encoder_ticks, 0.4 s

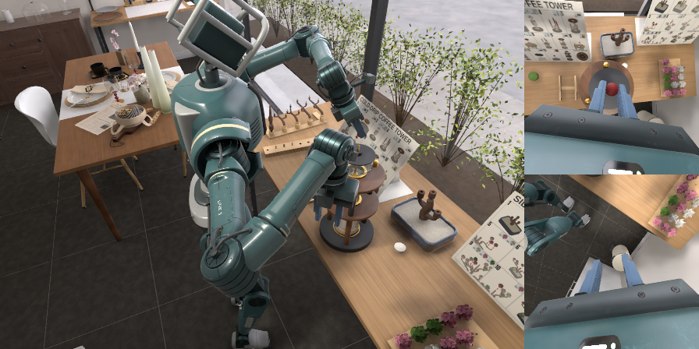R joints 103 94 -77 133 -72 110 -17, 269 -369 432, 0 0 -100, 85 -53 0, 36. L joints 108 3 -86 96 -100 94 92, 439 -78 461, 47 -1 -88, -2 -100 0, 21. Torso joints 495. Base. Camera 97 -899 1053, 4 75 -66, 99 -11 -7
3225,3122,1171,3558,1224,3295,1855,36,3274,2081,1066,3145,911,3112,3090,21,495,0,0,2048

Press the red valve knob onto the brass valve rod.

3225,3121,1171,3558,1224,3295,1855,36,3250,2074,1043,3158,885,3095,3114,12,495,0,0,2048
